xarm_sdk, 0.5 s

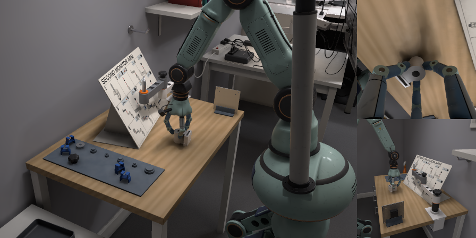R 364 5 828, -1 0 -100, 62 -78 0, 32, tips 0 -23 146, 20 12 146, -22 13 146. Base. Camera -130 1076 1529, 37 -80 -48, -90 -44 5
arm.set_servo_cartesian([363.7, 4.7, 827.7, -179.8, 0.4, 38.4])
arm.set_gripper_position(190)
arm.move_thumb(0.0, -23.4, 145.8)
arm.move_index(19.9, 11.6, 145.6)
arm.move_middle(-21.7, 12.8, 145.9)
base.move(0.0, 0.0, 0.0)

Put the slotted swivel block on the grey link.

arm.set_servo_cartesian([392.8, 2.0, 926.6, -180.2, 0.1, 36.6])
arm.set_gripper_position(101)
arm.move_thumb(0.0, 0.6, 132.8)
arm.move_index(-9.2, -5.4, 126.6)
arm.move_middle(9.2, -6.3, 124.9)
